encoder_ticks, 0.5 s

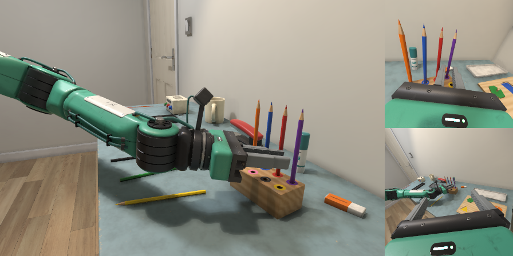R joints 17 37 42 114 -86 91 -24, 507 -474 1104, 73 65 -22, 65 -75 -7, 110. L joints 64 -6 -82 53 -26 -38 -86, 826 -190 876, 93 -35 -12, -35 -94 0, 18. Torso joints 574. Camera 552 -485 1050, 34 89 -30, 93 -36 0
2244,2473,2521,3344,1069,3080,1769,110,2774,1981,1111,2652,1750,1612,1069,18,574

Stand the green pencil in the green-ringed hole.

2244,2473,2522,3343,1069,3081,1769,110,2766,2133,1108,2985,1947,1442,929,18,574
